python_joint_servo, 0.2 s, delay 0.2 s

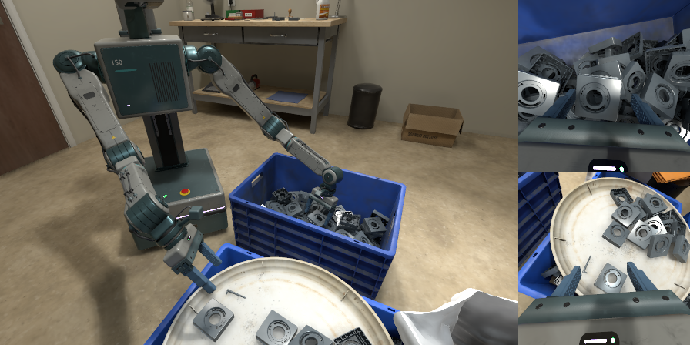R joints 51 -19 46 16 -67 113, 815 87 451, 38 53 -76, 92 -31 25, 80. L joints 13 39 54 55 -79 -92, 476 590 188, 3 -27 -96, -91 -41 9, 96. Torso joints 309. Camera 1220 76 983, -80 26 -54, 32 95 -2
right.servo_j([0.889, -0.325, 0.799, 0.280, -1.176, 1.967])
right.gripper.move(0.080)
left.servo_j([0.220, 0.687, 0.936, 0.967, -1.381, -1.605])
left.gripper.move(0.096)
torso.move(0.309)

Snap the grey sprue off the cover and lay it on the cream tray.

right.servo_j([0.889, -0.325, 0.799, 0.281, -1.175, 1.967])
left.servo_j([0.164, 0.759, 1.105, 1.031, -1.455, -1.500])
